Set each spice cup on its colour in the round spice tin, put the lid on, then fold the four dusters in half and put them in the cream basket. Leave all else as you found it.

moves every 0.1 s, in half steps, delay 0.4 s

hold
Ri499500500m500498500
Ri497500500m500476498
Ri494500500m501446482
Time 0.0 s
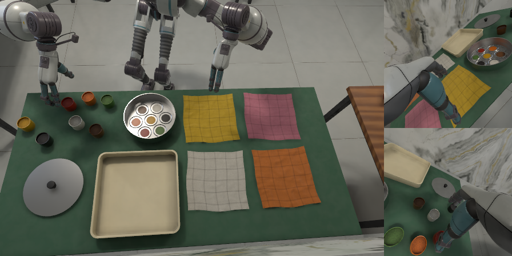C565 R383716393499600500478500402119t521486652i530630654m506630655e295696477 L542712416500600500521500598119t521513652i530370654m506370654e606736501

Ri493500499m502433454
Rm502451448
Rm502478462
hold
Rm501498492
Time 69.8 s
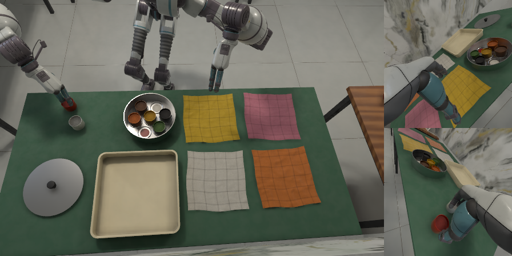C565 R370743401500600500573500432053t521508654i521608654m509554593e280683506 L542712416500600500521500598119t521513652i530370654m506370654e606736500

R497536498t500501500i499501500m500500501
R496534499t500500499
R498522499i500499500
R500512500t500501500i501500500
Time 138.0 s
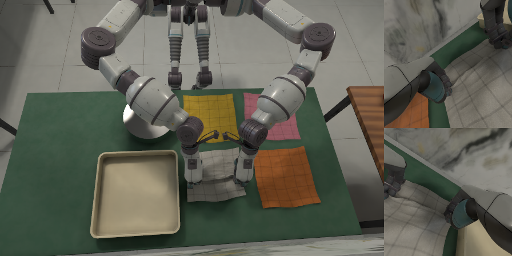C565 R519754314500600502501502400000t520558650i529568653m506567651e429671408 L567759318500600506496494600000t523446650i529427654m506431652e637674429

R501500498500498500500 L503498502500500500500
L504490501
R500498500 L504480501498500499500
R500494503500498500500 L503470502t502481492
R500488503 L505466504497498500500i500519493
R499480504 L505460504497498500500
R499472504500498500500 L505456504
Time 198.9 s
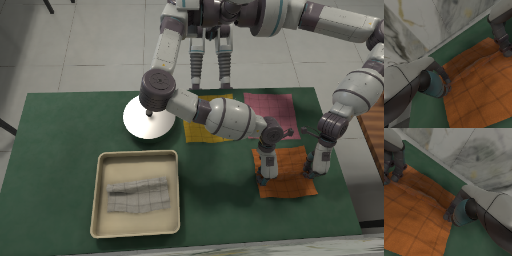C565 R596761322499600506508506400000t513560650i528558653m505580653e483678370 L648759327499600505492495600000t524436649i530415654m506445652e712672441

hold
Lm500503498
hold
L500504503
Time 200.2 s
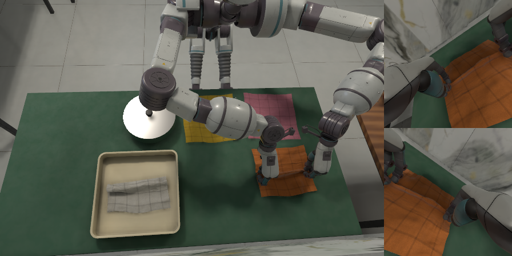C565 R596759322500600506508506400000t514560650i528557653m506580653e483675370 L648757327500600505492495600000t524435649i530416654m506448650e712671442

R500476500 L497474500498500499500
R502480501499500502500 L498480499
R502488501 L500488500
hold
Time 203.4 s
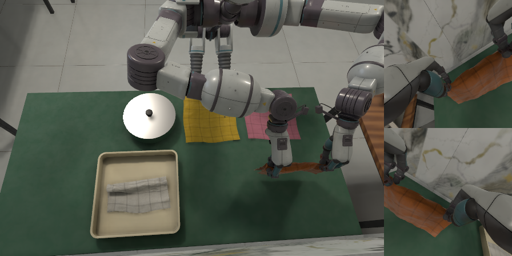C565 R591716317501600491506491401000t514561650i528557653m506580653e476655376 L641715322501600492494508599000t524435649i530416654m506448650e711658445

R471488455491500498500e479504504 L472490458490500500500
R477490465491500498500 L477490465491500498500
R485494476493500500500 L484494475
R489498484 L491496486497500500500
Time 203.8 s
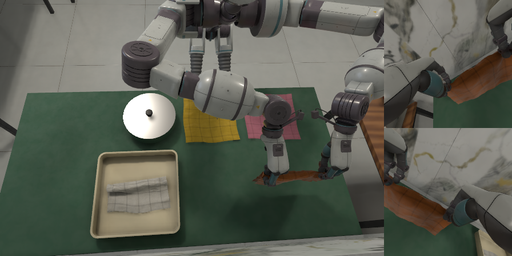C565 R584712308501599484506484401000t514561650i528557653m506580653e472653377 L635711312501599485493515599000t524435649i530416654m506448650e706656438

R496498492 L498498493497500500500
R500498497 L500500497497500500500
hold
hold
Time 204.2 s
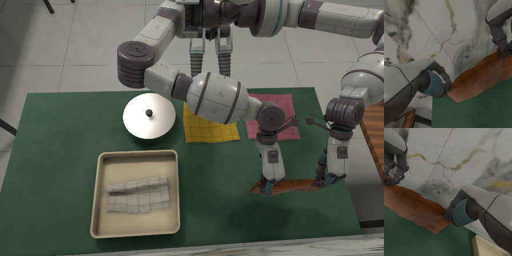C565 R580711301502598479507479402000t514561650i528557653m506580653e468654378 L630709305502598481494519598000t524435649i530416654m506448650e702654432

hold
hold
hold
hold
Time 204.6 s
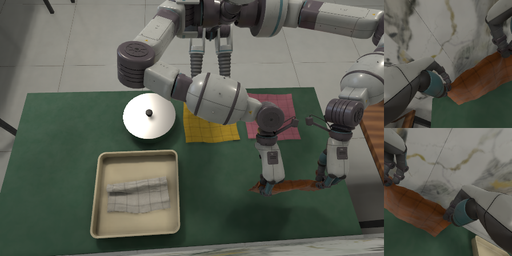C565 R580710300502598479506479402000t514561650i528557653m506580653e468655378 L630709304502598479494521598000t524435649i530416654m506448650e701654431

hold
hold
hold
hold
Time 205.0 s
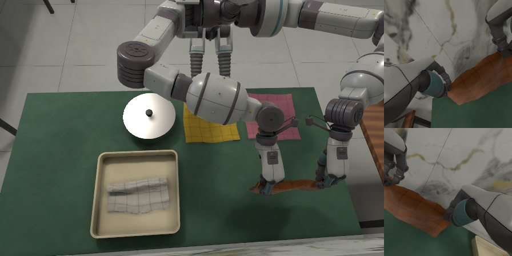C565 R580710300502598479506479402000t514561650i528557653m506580653e468655378 L630709304502598479494521598000t524435649i530416654m506448650e701654431

hold
hold
hold
hold
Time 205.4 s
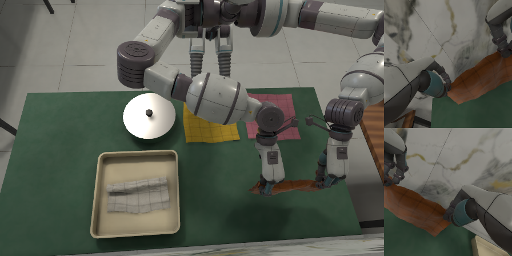C565 R580710300502598479506479402000t514561650i528557653m506580653e468655378 L630709304502598479494521598000t524435649i530416654m506448650e701654431

hold
hold
hold
B500498500
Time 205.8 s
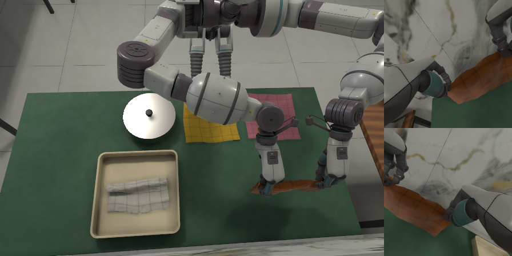C565 R580710300502598479506479402000t514561650i528557653m506580653e468655378 L630709304502598479494521598000t524435649i530416654m506448650e701654431

B500496500
B500494500
B500491500
B500489500
B500487500
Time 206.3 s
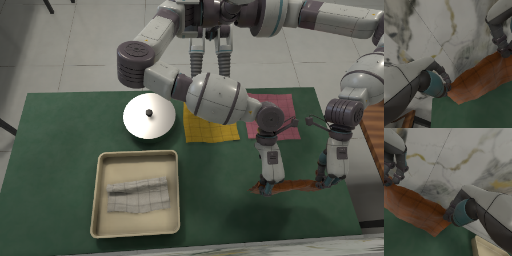C565 R579710300502598479506479402000t514561650i528557653m506580653e468655378 L630709304502598479494521598000t524435649i530416654m506448650e701654431

B501484500
B501482500
B500480501
B500478500
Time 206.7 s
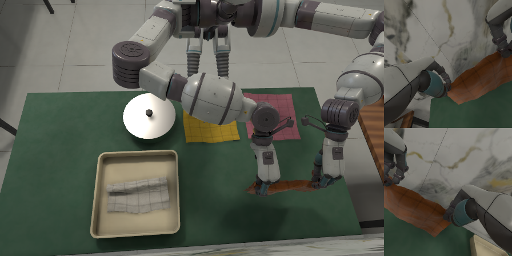C565 R575710300502598479506479402000t514561650i528557653m506580653e464655378 L626709304502598479494521598000t524435649i530416654m506448650e698654431

B500476500
B501474500
L500500500 B501472501
B501470501
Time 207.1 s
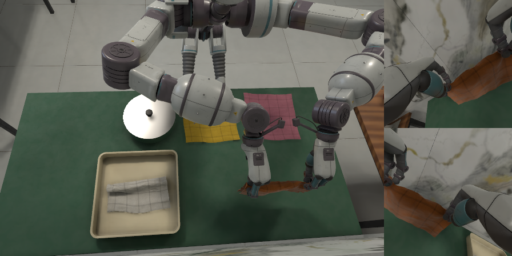C565 R567711299502598479507479402000t514561650i528557653m506580653e457655377 L618709303502598480494521598000t524435649i530416654m506448650e690654431

B500469500
B500468500
B500466500
B501465500
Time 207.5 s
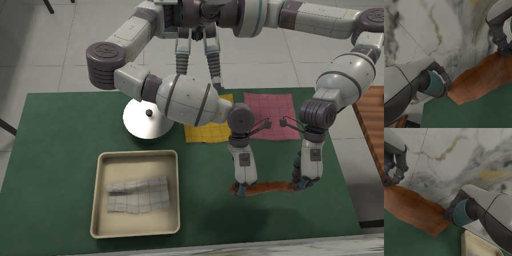C565 R556711298502598479507479402000t514561650i528557653m506580653e446655376 L607709302502598479493521598000t524435649i530416654m506448650e679654430

B501464500
B501462501
B501461501
B500461500
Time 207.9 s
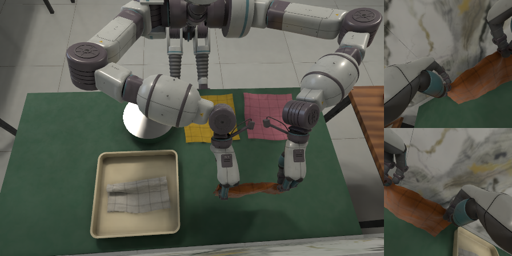C565 R542710296502598479507479402000t514561650i528557653m506580653e432655374 L593709301502598479493521598000t524435649i530416654m506448650e665654429

B500461500
B501460500
R500500500 B501460501
B501460501
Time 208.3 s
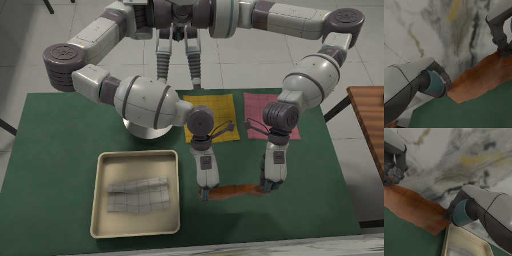C565 R526710295502598479507479402000t514561650i528557653m506580653e416655373 L576709300502598479493521598000t524435649i530416654m506448650e649654427

B501460500
B501459500
B500460500
B500460501
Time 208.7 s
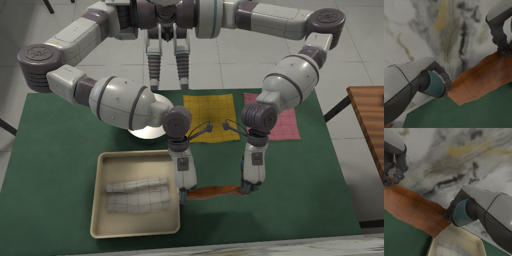C565 R509711293502598479507479402000t514561650i528557653m506580653e399655371 L559709298502598479493521598000t524435649i530416654m506448650e632654426

B501461500
B501462501
B501463500
B500463500
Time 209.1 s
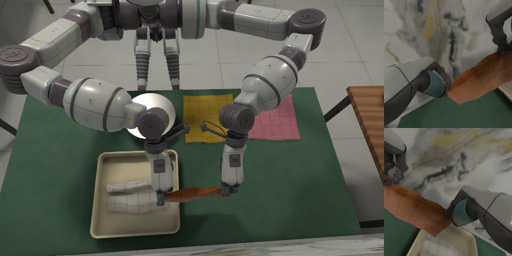C565 R491711291502598479507479402000t514561650i528557653m506580653e382655369 L542709296502598479493521598000t524435649i530416654m506448650e615654424

B500464500
B501466501
B501468501
B501469500
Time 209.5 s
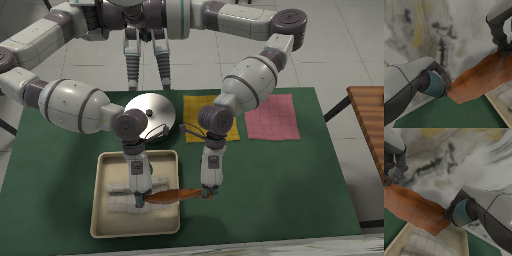C565 R475711290502598479507479402000t514561650i528557653m506580653e365655367 L526709295502598479493521598000t524435649i530416654m506448650e598654423

B500470500
B500472500
B500474500
B501476500
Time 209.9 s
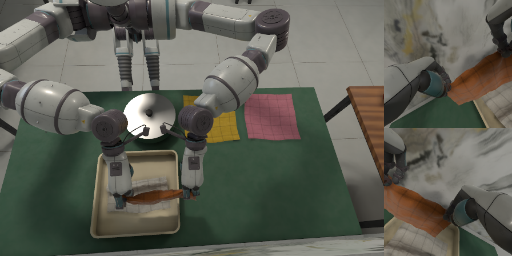C565 R461710288502598479507479402000t514561650i528557653m506580653e350655366 L512709293502598479493521598000t524435649i530416654m506448650e584654421

B501478501
B500480501
B500482500
B500484500
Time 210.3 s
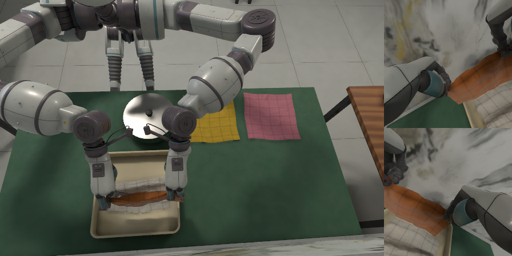C565 R449710287502598479507479402000t514561650i528557653m506580653e338655365 L499709292502598479493521598000t524435649i530416654m506448650e571654420

B500486500
B500488500
B501491500
B501494500
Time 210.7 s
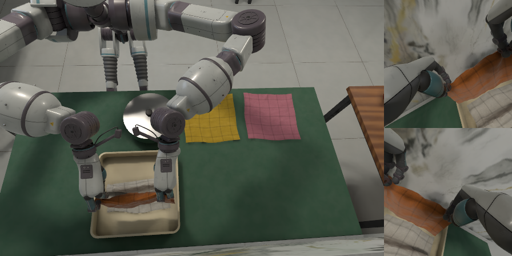C565 R441710286502598479507479402000t514561650i528557653m506580653e330655364 L492709291502598479493521598000t524435649i530416654m506448650e563654419

B500496500
hold
hold
hold
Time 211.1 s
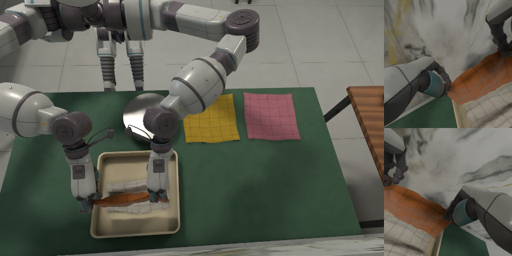C565 R436710286502598479507479403000t514561650i528557653m506580653e324655363 L487709291502598479493521598000t524435649i530416654m506448650e557654419

hold
hold
hold
hold
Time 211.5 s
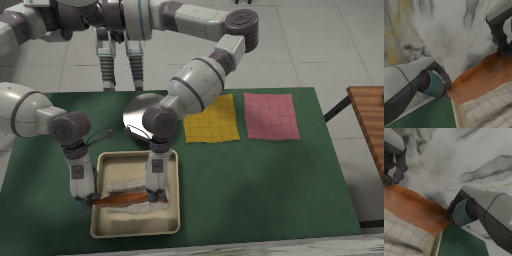C565 R436710286502598479507479403000t514561650i528557653m506580653e323655363 L486709291502598479493521598000t524435649i530416654m506448650e556654419

hold
R502504491 L502504491
R503508480 L503508480
R505514466 L505514466
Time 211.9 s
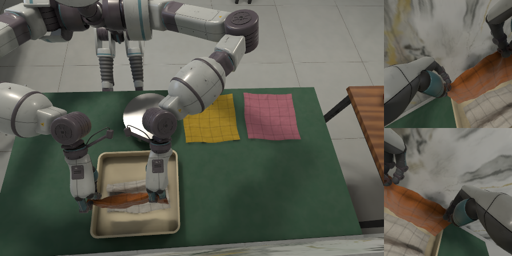C565 R436710286502598479507479402000t514561650i528557653m506580653e323655363 L486709291502598479493521598000t524435649i530416654m506448650e556654419

R507518458 L506518456
R508522453e523514490 L506520452
R506520452500502500500e524512491 L509518452
R506518452e524514491 L508518453
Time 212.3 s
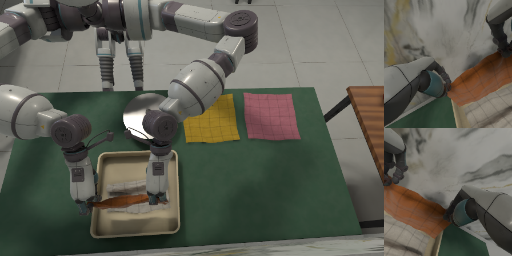C565 R436711283502598479507479402000t514561650i528557653m506580653e324655362 L487710288502598480493521598000t524435649i530416654m506448650e556654417

R507520455e526518489 L508518453497502500500
R507520458e523520490 L507518455
R506522459e522518491 L506522459
R505522471 L505524471
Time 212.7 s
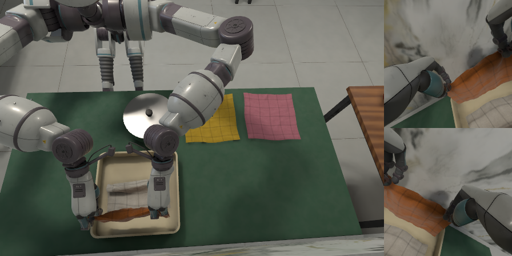C565 R437716273501598480507480402000t514561650i528557653m506580653e329659360 L488714278502598480493520598000t524435649i530416654m506448650e551655411

R501528486 L504528485500500500500
R499528494 L502526494
R500528500 L499526502
R498522509497500500500 L498524509
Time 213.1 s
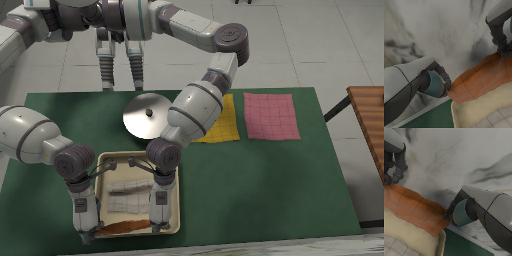C565 R439720264501598480507480402000t514561650i528557653m506580653e335662358 L489719269501598479494521598000t524435649i530416654m506448650e547658405

R499518517 L499520517497500500500
R499514524497502500500 L499514524
R498514529e488496503 L498512529497500500500
R497512530497500500500e485494503 L497512530e518512516
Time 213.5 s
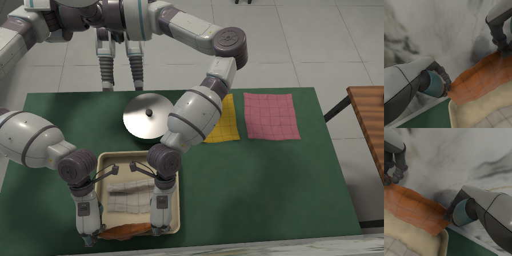C565 R439726263501598479507479402000t514561650i528557653m506580653e336666357 L490725268501598479494521598000t524435649i530416654m506448650e547660403

R498510529e485498503 L497512530498500499500
R499516527e485502503 L498516529498500499500
R499512522498500499500 L499510522497500500500
R498518513497500500500 L499518514497500500500
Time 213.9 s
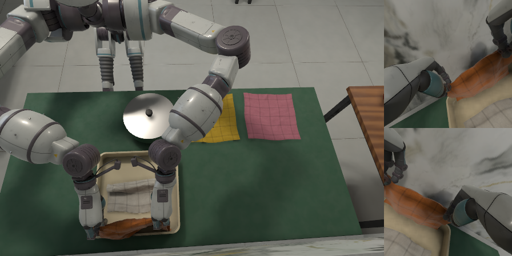C565 R439729268501597477506477403000t514561650i528557653m506580653e333667357 L489727273501597477494523597000t524435649i530416654m506448650e550661406

R499520502496500502500 L498520503497500500500
R501524496496500499500 L500522493497500500500
R501520488496500499500 L502522487496500499500
R502514481496500499500 L503514482496500499500
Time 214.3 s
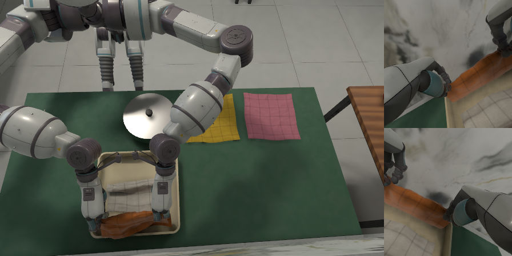C565 R438732273502597476506475403000t514561650i528557653m506580653e330667358 L489731278502597475494525597000t524435649i530416654m506448650e553664410

R503508477496500499500 L501508478496500499500
R501506476 L501504476496500499500
R501504476497500500500e508500499 L500506477497500500500
R501504483497500500500 L502504481497500500500
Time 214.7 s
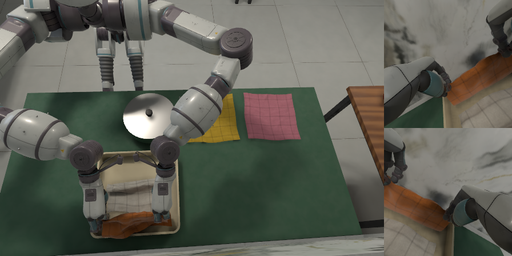C565 R438736272502596472506472404000t514561650i528557653m506580653e330670357 L489735277502596473494527596000t524435649i530416654m506448650e554666410

R501500488497500500500 L502502487
R502500494 L502500494497500500500
R501500498498500499500
hold
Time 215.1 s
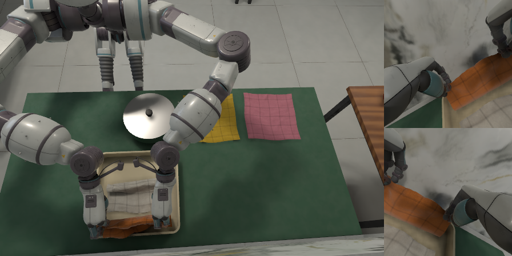C565 R439738267502596470506470405000t514561650i528557653m506580653e332672357 L489736272502596471494530595000t524435649i530416654m506448650e552667407

hold
hold
hold
hold
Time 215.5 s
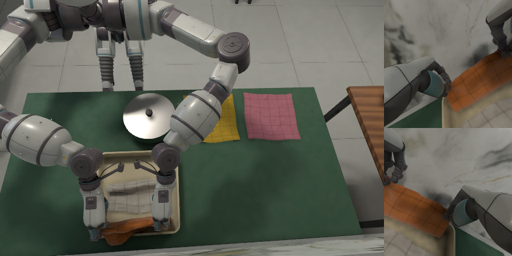C565 R439738266502595469506469405000t514561650i528557653m506580653e333672356 L490736270502595469494531595000t524435649i530416654m506448650e551668406

hold
R499502504 L499502504
R498502509497500500500 L498502509498500499500
R499504517494500501500 L499506517496500499500
R497506523493500500500 L499508524493500500500
R497510528493500500500 L497510530493500500500
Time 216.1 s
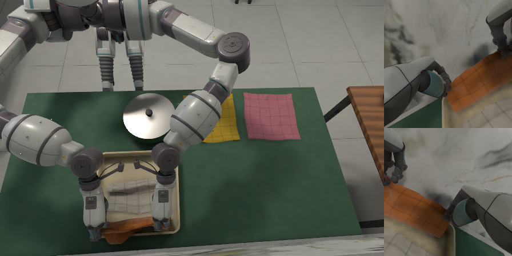C565 R439738266502595469506469405000t514561650i528557653m506580653e333672356 L490736270502595469494531595000t524435649i530416654m506448650e551668406

R495510529494500501500e485500503 L497508530493500500500
R497512530494500501500e490496503 L497510530493500500500
R498510529493500500500 L497510530
R499510527493500500500 L498512529496500499500
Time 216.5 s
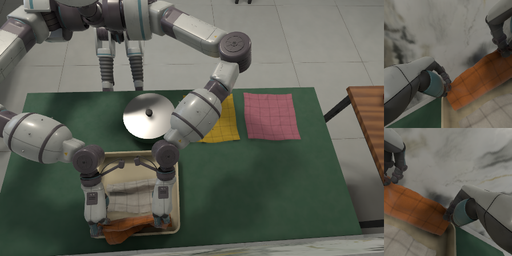C565 R439739269502594466506466406000t514561650i528557653m506580653e331673357 L490737274502594466494534594000t524435649i530416654m506448650e554670409

R498512526496500499500 L498512526494500498500
R496516525496502499500 L499516524493500500500
R497516523494500501500 L499516522
R499518522496500502500e497502500 L499518522496500499500
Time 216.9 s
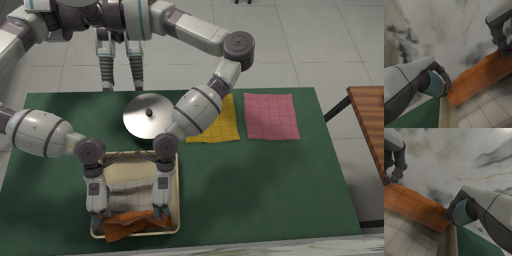C565 R438741275503592461506461408000t514561650i528557653m506580653e328673357 L489739280503592462494538592000t524435649i530416654m506448650e558673413

R498518519497500500500 L500516520496500499500
R498516519496500499500 L500518520496500499500
R497518520496500499500 L500518520496500499500
R498518519494500501500 L498518519494500501500
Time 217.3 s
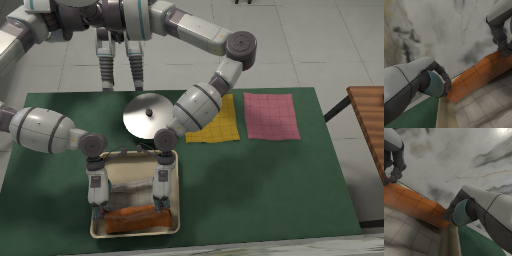C565 R438744280503590457506457410000t514561650i528557653m506580653e326676357 L489742285503591458494543590000t524435649i530416654m506448650e561676417

R499518517494500501500 L499516517494500501500
R499518514494502501500 L501518516494500501500
R499520514494502501500e501510498 L499518514493500500500
R499520514493500500500e501510498 L498518513e507524510
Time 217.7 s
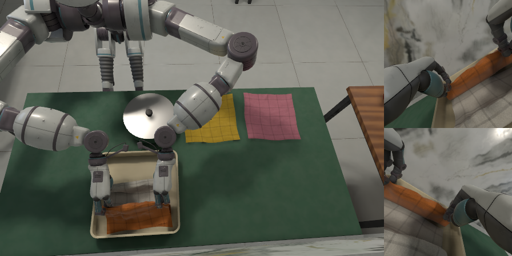C565 R437747285503589454506454411000t514561650i528557653m506580653e325678357 L488746290504589454494546589000t524435649i530416654m506448650e563680419

R499516512e501510498 L499518512496502499500e506522509
R500512507496500499500e501512498 L500514510496500499500
R499510504e501510498 L501508506496500499500
Re503502500
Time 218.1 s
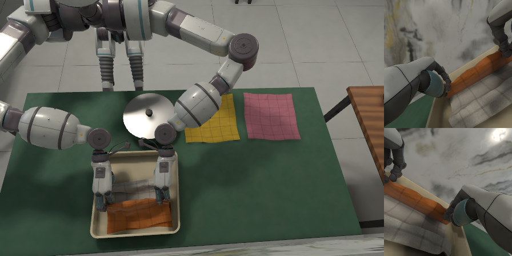C565 R437751288503587450506450413000t514561650i528557653m506580653e325680357 L488749293504586450494550586000t524435649i530416654m506448650e565683422

L500502500
hold
hold
hold
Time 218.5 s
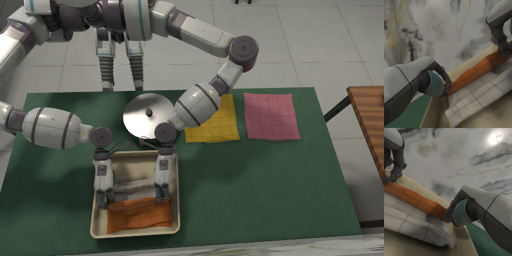C565 R437754290504585447505447415000t514561650i528557653m506580653e325683357 L488752295504585447495553585000t524435649i530416654m506448650e566687423

R501502498 L501500498
R501502496 L501502496
R500502493 L500504490
R500504490 L501504486
R500506490 L502504487
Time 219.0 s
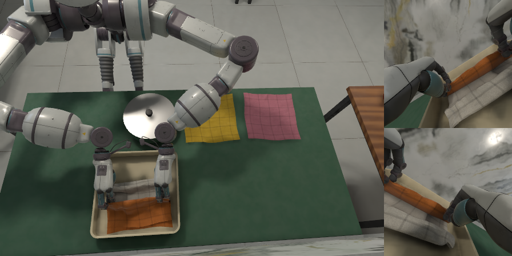C565 R437754290503585447506447415000t514561650i528557653m506580653e325682357 L488752295504585447495553585000t524435649i530416654m506448650e566687423

R500506490 L501504488500500503500
R502502491 L500504490
R502502494 L500502493
hold
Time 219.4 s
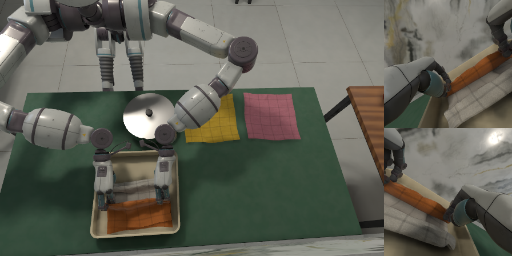C565 R437754289503585447506447415000t514561650i528557653m506580653e326683357 L488753293504585447495553585000t524435649i530416654m506448650e565687422

R498500499
hold
L500500500
hold
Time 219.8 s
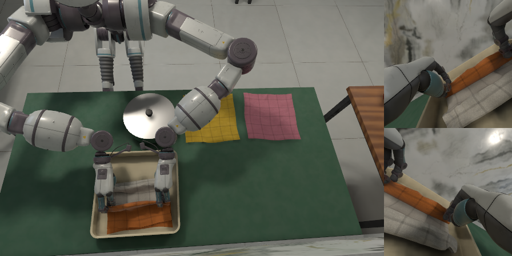C565 R437755287503585447506447415000t514561650i528557653m506580653e326684356 L489754291503585447494553585000t524435649i530416654m506448650e564687421

hold
Rt510521491i500485493 Lt500486492
R500498500t510513495i500491496m500492499 L500498500t499494496i499516497m500496501
Rt508498500i501505501m500490500 Lt498508501i499515499m499489503
R502496501t507484503i500508500m500493501 L500498500t497521504i499510500m498482504
Rt508487503i501514503m500489500 L500498500t497517504i500511500m499485504
R499498502t509483503i501515502m501494499 Lt497519503i500505500m500488502
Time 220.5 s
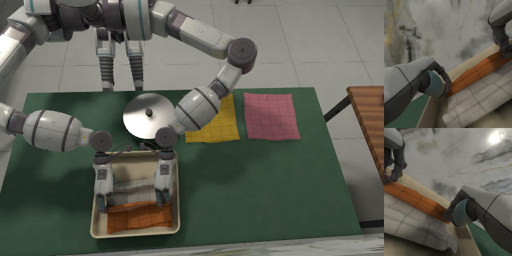C565 R437755287503585447506447415000t514561650i529557653m506580653e326684356 L489754291503585447494553585000t524435649i530416654m506448650e564687420

R499498502t509488503i501511503m500495499 L500498503t499507501m501494501
R500496500t502493501i500508501m500504500 L500498503t500505500i500496500m501493501
Rt499500500i500505501m500503500 L500496500t501499500i500498500m500497501
R500498500t498498500i500508500m500506500 L500498500501500498500t501502500i500494500m500495501
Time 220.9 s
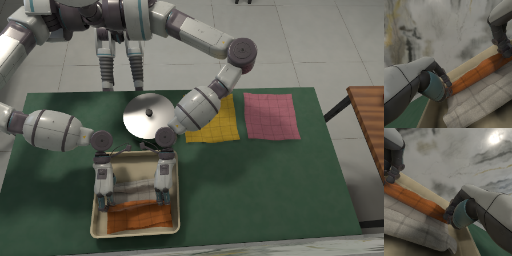C565 R437755287503585447506447415000t515554651i529560652m505573655e326684356 L488753291503585447494553585001t522452652i530427654m505433653e564687421

R500498500t499501500i500504500m500502500 L500498500t500501500i500497500m500499500
Rt500497500i499506499m500504500 Lt500504500i500493500m500495500
R500496503t500499500i499503500m500501500e503494500 L500496500t500501500i500498500m500499500
R500494503t500495500i499506500m500505500e503492500 L500494503t500504500i500497500m500496500
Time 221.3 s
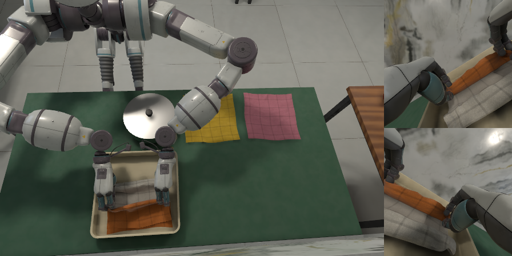C565 R437754287503585447506447415011t523541654i530573655m506571654e326684357 L488753291503585447494553585013t521460653i530426655m506426654e564687421

R501492506t500498500i500502500m500502500e499488502 L501492506t500502500i500501500m500499500
R499486512503500500500t500495500i500505500m500505500 L499486512503500500500t500505500i500497500m500495500
R498478516504500501500t500498500i501502500m500501500 L498478516506500499500t500501500i500499500m500499500
R497476520507500500500t500495500m500504500 L499476522507500500500t500504500i500496500m500496500
